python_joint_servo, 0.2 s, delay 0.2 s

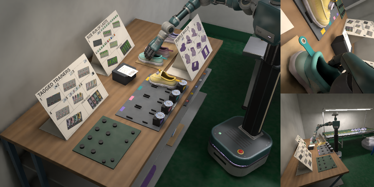R joints 43 79 -74 80 90 -16 -43, 521 -527 877, 22 -37 -90, 86 52 0, 56, tips 16 12 124, 21 82 126, 4 85 125, -12 84 122, -28 81 109. Torso joints 783. Base. Camera 1585 1009 2115, -41 -64 -65, -85 53 0
arm.servo_j([0.754, 1.384, -1.285, 1.390, 1.577, -0.271, -0.745])
arm.gripper.move(0.056)
arm.move_thumb(0.016, 0.012, 0.124)
arm.move_index(0.021, 0.082, 0.126)
arm.move_middle(0.004, 0.085, 0.125)
arm.move_ring(-0.012, 0.084, 0.122)
arm.move_little(-0.028, 0.081, 0.109)
torso.move(0.783)
base.move(0.000, 0.000, 0.000)

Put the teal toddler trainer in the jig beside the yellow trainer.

arm.servo_j([0.759, 1.393, -1.281, 1.400, 1.573, -0.280, -0.739])
arm.gripper.move(0.036)
arm.move_thumb(0.016, 0.033, 0.121)
arm.move_index(0.021, 0.070, 0.124)
arm.move_middle(0.004, 0.075, 0.124)
arm.move_ring(-0.012, 0.079, 0.121)
arm.move_little(-0.028, 0.078, 0.109)
